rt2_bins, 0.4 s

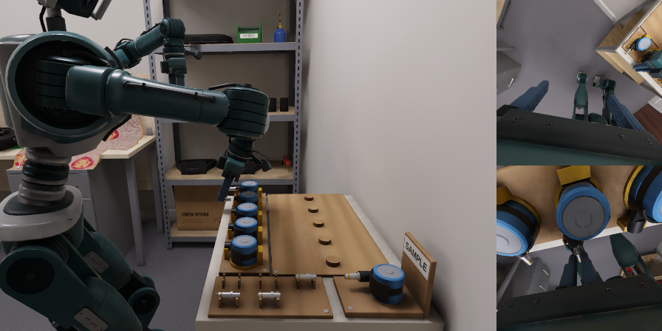R 382 -51 40, -35 16 -92, -42 -91 0, 9. L 331 217 301, 0 0 -100, 0 -100 0, 110. Base. Camera 104 -907 387, 37 89 -28, 92 -39 -2

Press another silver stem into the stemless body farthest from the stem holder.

0 134 125 128 128 128 128 254 128 128 128 128 128 128 0 128 128 128
